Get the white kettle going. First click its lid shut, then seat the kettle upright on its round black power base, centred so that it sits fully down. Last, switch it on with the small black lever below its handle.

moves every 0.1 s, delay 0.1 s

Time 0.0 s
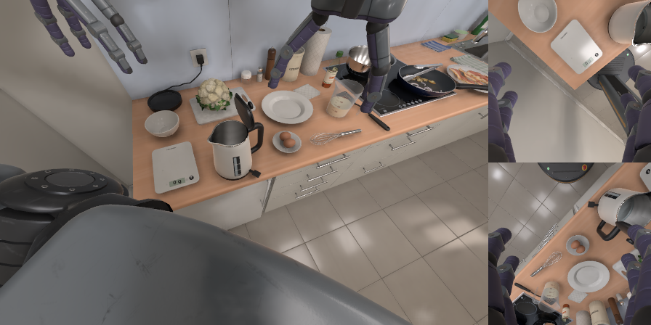C556 R539548329500600500409500542151t522413676i522587676m478587676r478413676e617500255 L424545356500600500591500458151t522588676i522412676m478412676r478588676e378502263

hold
L513504502501500499500
L532510505504500498500
L545514507505500498500
L548515507505500498500e503496516
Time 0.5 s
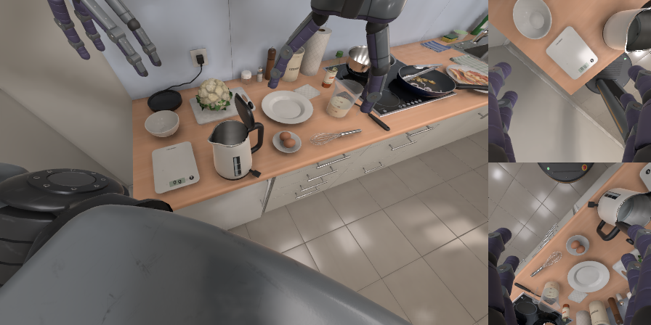C556 R539548329500600500409500542151t522413676i522587676m478587676r478413676e617500255 L433548357502600503591500458151t522588676i522412676m478412676r478588676e378502265

L548516507506500497500e505495516
L547516507506501497500e505495518
L547515507506501497500e507493520
L547515507506500496500e509492520
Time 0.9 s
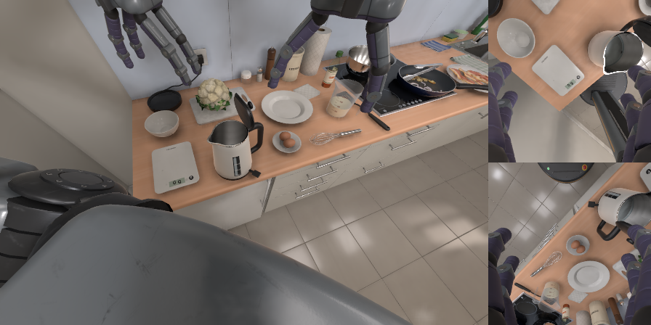C556 R539548329500600500409500542151t522413676i522587676m478587676r478413676e617500255 L454555361504599511590501457151t522588676i522412676m478412676r478588676e380499273

L547515507506500496500e511491521
R501500500 L547515507506501496500e515488521
L547515508506501496500
L547515507506500497500
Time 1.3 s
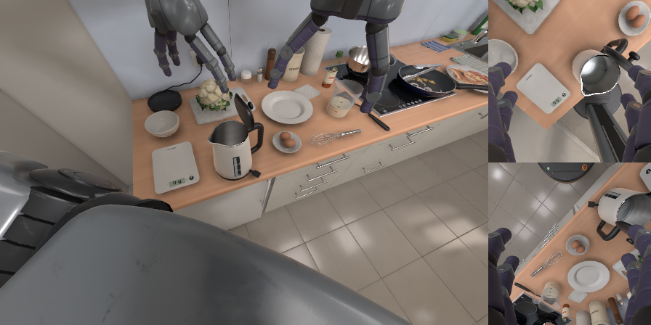C556 R539549329500600500409500542151t522413676i522587676m478587676r478413676e617500255 L475562364509598519590500457151t522588676i522412676m478412676r478588676e386494282

L547515507506500497500e518494529
L547515507506501496500e518498531
L535512506504501496500e513499523
L515505503e505501510
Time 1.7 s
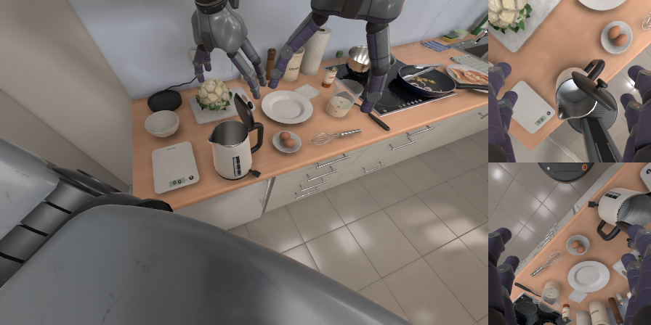C556 R539549329500600500409500542151t522413676i522587676m478587676r478413676e617500255 L495569367512596526590501457151t522588676i522412676m478412676r478588676e396489294

L502500500e498503502
L499499499501500499500e497502500
hold
hold
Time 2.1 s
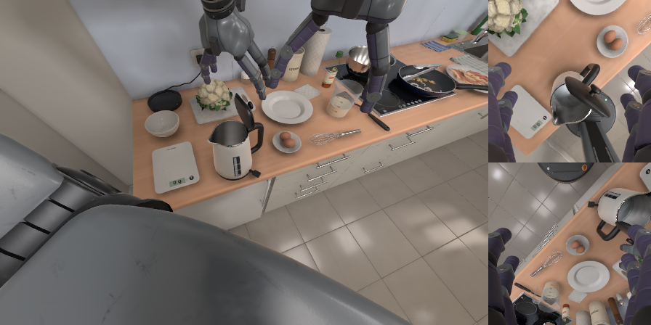C556 R539549329500600500409500542151t522413676i522587676m478587676r478413676e617500255 L497569368513595528590500457151t522588676i522412676m478412676r478588676e398489297

L501510500
L500525499
L492529495
L481522490
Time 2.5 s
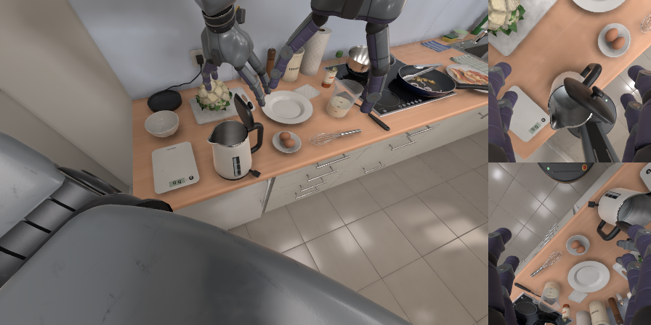C556 R539549329500600500409500542151t522413676i522587676m478587676r478413676e617500255 L497576367513595527590500457151t522588676i522412676m478412676r478588676e397489298

L472513486
L469509483
L470511483e475518476
L472517485
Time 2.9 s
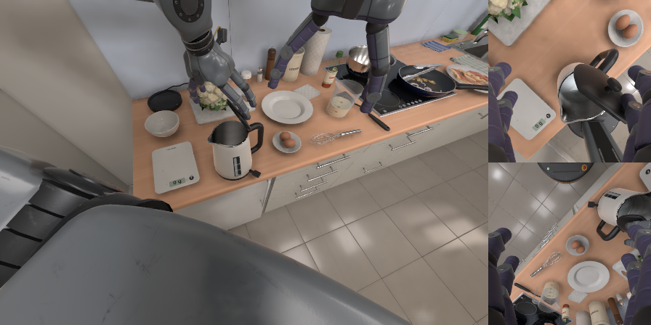C556 R539549329500600500409500542151t522413676i522587676m478587676r478413676e617500255 L485582361514595528590499457151t522588676i522412676m478412676r478588676e387497293

L477522487
L481526489
L486524493
L492520496
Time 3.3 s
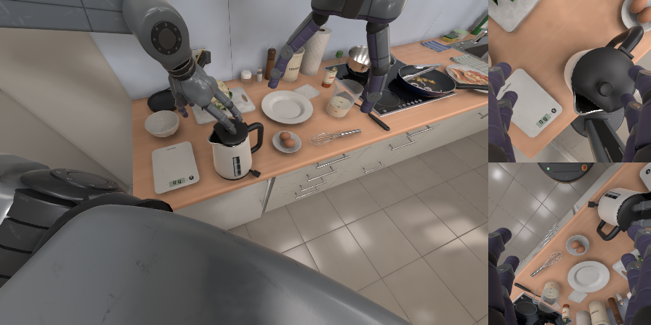C556 R539549329500600500409500542151t522413676i522587676m478587676r478413676e617500255 L476593356514595528590499457151t522588676i522412676m478412676r478588676e379503283

L498517498
L500516500
L500514500
L499510500r500493503
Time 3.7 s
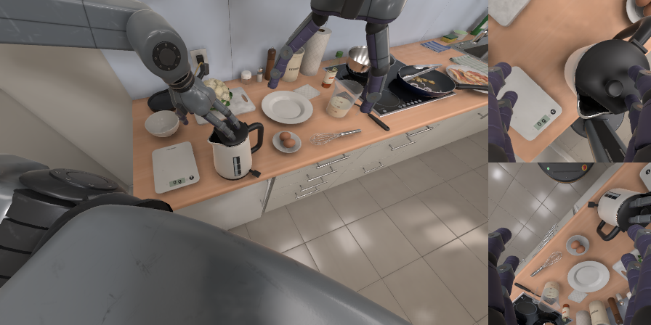C556 R539549329500600500409500542151t522413676i522587676m478587676r478413676e617500256 L475598355516595526590497457151t522588676i522412676m478412676r478594673e379505284

Lr500491504
Lr500490505
Lt500499500i500501500m500501500r500488505
L502498498t500491500i500509500m500509500r500483503
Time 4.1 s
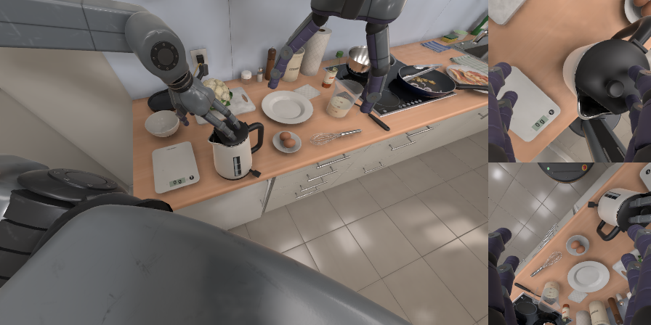C556 R539549329500600500409500542151t522413676i522587676m478587676r478413676e617500256 L475599355518595525590495457151t522588676i522412676m478412676r478594673e378506284

L505485498t500488500i500512500m500512500r500482503
L514482496t500490500i500510500m500510500r500485502e511486507
L527490491t500495502i500509502m500509502r500490503e517484520
L533501489t500489503i500519504m500519504r500481504e521483527
